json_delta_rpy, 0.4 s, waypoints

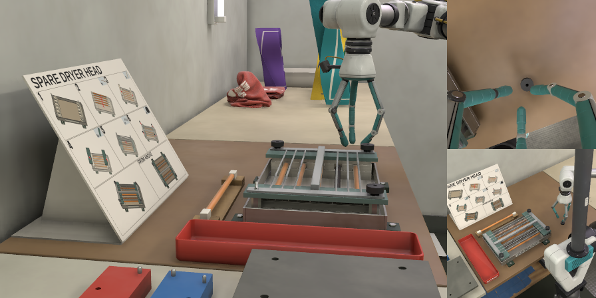R 385 -257 47, 1 1 -100, -78 -62 -1, 33, tips 0 -24 200, 20 11 199, -20 11 199. Camera 368 1149 325, 22 -95 -21, -97 -23 0

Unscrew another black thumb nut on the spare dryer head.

{"arm": {"position": {"x": -9.6, "y": 116.6, "z": 44.7}, "rotation": {"roll": -0.2, "pitch": 0.4, "yaw": -29.7}, "thumb": {"thumb_x": 0.0, "thumb_y": -0.1, "thumb_z": 0.0}, "index": {"index_x": -0.1, "index_y": -0.5, "index_z": -0.1}, "middle": {"middle_x": -0.2, "middle_y": -0.2, "middle_z": 0.0}}}
